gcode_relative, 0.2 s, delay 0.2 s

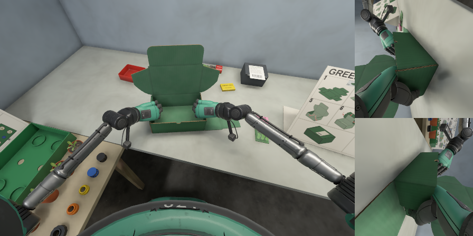R 537 -94 32, 75 7 -66, -12 99 -3, 0, tips 15 36 122, 21 48 123, 4 47 124, -13 47 122, -27 48 109. L 512 127 41, 74 10 -67, -12 99 1, 4, tips 17 -37 123, 20 -56 124, 4 -57 124, -13 -59 121, -27 -58 109. Base. Head 1 51. Camera 102 2 570, 58 2 -81, 2 -100 0

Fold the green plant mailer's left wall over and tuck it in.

T2 G91 G1 X-0.1 Y0.8 Z-4.1 A0.0 B0.0 C0.0 S0.5
T2 M100 (thumb) 1.6 -0.7 -0.4
T2 M100 (index) 0.2 3.3 -1.7
